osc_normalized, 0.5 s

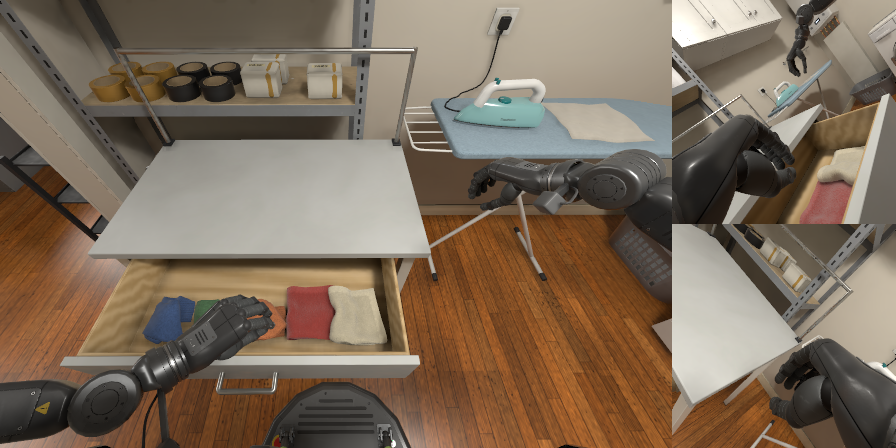R 493 -318 974, 21 12 -97, 86 46 24, 18, tips 15 31 125, 21 63 126, 4 63 125, -13 63 122, -27 65 109. L 249 133 884, 40 -43 -81, -53 61 -59, 2, tips 15 -38 124, 21 -55 125, 4 -56 125, -13 -56 122, -28 -58 109. Base. Head 0 49. Camera 85 -1 1386, 63 0 -77, 0 -100 0

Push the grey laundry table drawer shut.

[-0.002, 0.000, 0.001, 0.000, 0.000, 0.000, 0.64, 0.000, 0.000, 0.000, 0.000, 0.000, 0.000, 0.000, 0.000, 0.000, 0.000, 0.000, 0.000, 0.000, 0.000, 0.000, -0.272, 0.219, -0.070, -0.146, -0.178, 0.270, 0.96, 0.000, 0.000, 0.000, 0.000, 0.000, 0.000, 0.000, 0.000, 0.000, 0.000, 0.000, 0.000, 0.000, 0.000, 0.000, 0.000, 0.000, 0.000, 0.000, 0.000]
